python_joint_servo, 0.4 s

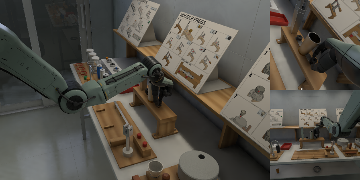R joints -9 31 73 14 -70 -23, 750 177 145, 0 0 -100, 85 53 1, 16, tips 14 31 149, 26 80 150, 8 53 84, -14 50 75. Torso joints 745. Camera 280 -692 746, 32 81 -49, 94 -35 2
arm.servo_j([-0.164, 0.546, 1.281, 0.248, -1.224, -0.403])
arm.gripper.move(0.016)
arm.move_thumb(0.014, 0.031, 0.149)
arm.move_index(0.026, 0.080, 0.150)
arm.move_middle(0.008, 0.053, 0.084)
arm.move_ring(-0.014, 0.050, 0.075)
torso.move(0.745)

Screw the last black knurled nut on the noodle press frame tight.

arm.gripper.move(0.000)
arm.move_thumb(0.006, 0.047, 0.148)
arm.move_index(0.034, 0.065, 0.148)
arm.move_ring(-0.014, 0.050, 0.074)
